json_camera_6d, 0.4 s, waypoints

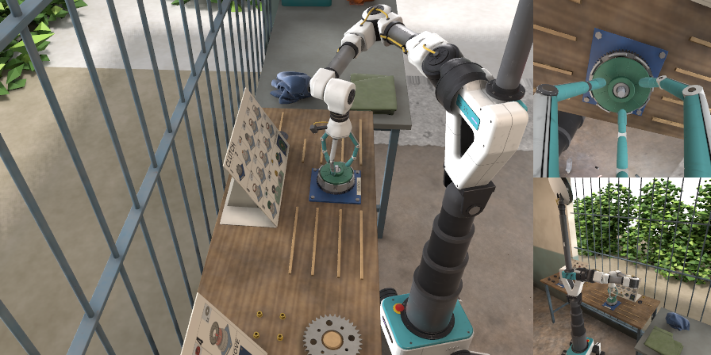R 237 -41 1719, 5 73 68, 36 -65 67, 61, tips 0 -36 200, 32 19 200, -32 19 200. Base. Camera 1257, -5 -73 -68
{"arm": {"position": [0.237, -0.041, 1.719], "rotation": [-0.930, -0.215, 0.298, 0.364, -0.651, 0.666], "gripper": 0.061, "thumb": [0.000, -0.036, 0.200], "index": [0.032, 0.019, 0.200], "middle": [-0.032, 0.019, 0.200]}, "base": [0.000, 0.000, 0.000]}

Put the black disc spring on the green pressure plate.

{"arm": {"position": [0.235, -0.052, 1.714], "rotation": [-0.933, -0.212, 0.290, 0.356, -0.653, 0.669], "gripper": 0.036, "thumb": [0.000, -0.029, 0.198], "index": [0.023, 0.013, 0.198], "middle": [-0.023, 0.013, 0.198]}, "base": [0.000, 0.000, 0.000]}
